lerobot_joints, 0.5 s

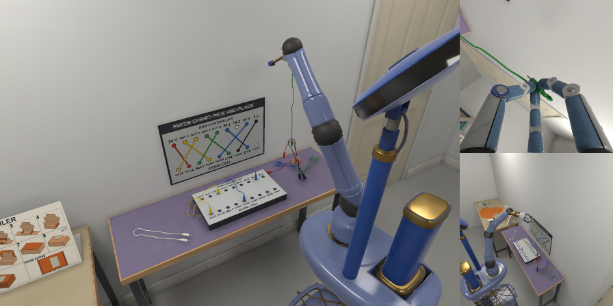R joints -60 25 -97 54 3 61 24, 563 -133 761, 66 -67 -35, 25 -25 94, 8, tips 0 -10 144, 13 5 146, -11 4 146. Torso joints 592. Base. Camera -356 830 1157, 69 -45 -57, -58 -81 -6
{"j1.pos": -60.0, "j2.pos": 24.7, "j3.pos": -97.5, "j4.pos": 54.5, "j5.pos": 2.7, "j6.pos": 60.7, "j7.pos": 23.9, "grip.pos": 5, "thumb_x.pos": 0.0, "thumb_y.pos": -9.9, "thumb_z.pos": 144.3, "index_x.pos": 12.9, "index_y.pos": 4.7, "index_z.pos": 145.6, "middle_x.pos": -11.2, "middle_y.pos": 3.7, "middle_z.pos": 146.0, "t1.pos": 591.6, "forward.pos": 0.0, "left.pos": 0.0, "turn_left.pos": 0.0}

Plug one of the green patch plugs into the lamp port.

{"j1.pos": -60.0, "j2.pos": 24.7, "j3.pos": -97.5, "j4.pos": 54.5, "j5.pos": 2.7, "j6.pos": 60.8, "j7.pos": 23.9, "grip.pos": 0, "thumb_x.pos": 0.0, "thumb_y.pos": -9.0, "thumb_z.pos": 143.8, "index_x.pos": 5.7, "index_y.pos": 2.7, "index_z.pos": 142.5, "middle_x.pos": -2.1, "middle_y.pos": 3.3, "middle_z.pos": 142.0, "t1.pos": 591.6, "forward.pos": -0.2, "left.pos": -0.1, "turn_left.pos": 0.0}
